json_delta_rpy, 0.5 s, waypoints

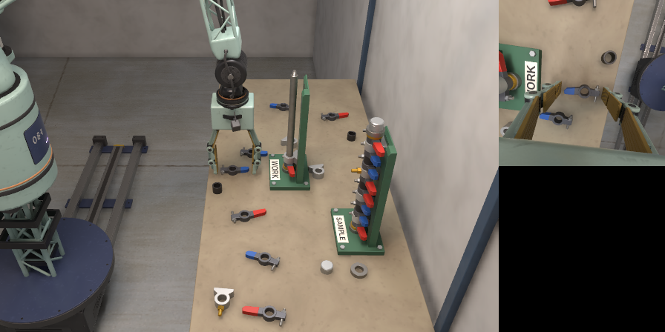R 713 3 26, 0 0 -100, -100 0 0, 105. Base. Camera 777 -1170 977, -1 78 -63, 100 1 -1

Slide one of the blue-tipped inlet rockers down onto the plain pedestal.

{"arm": {"position": {"x": -0.1, "y": -0.3, "z": -0.6}, "rotation": {"roll": 0.0, "pitch": -0.2, "yaw": 0.0}, "grip": 0.48}, "base": {"forward": 0.0, "left": -0.1, "turn_left": 0.0}}
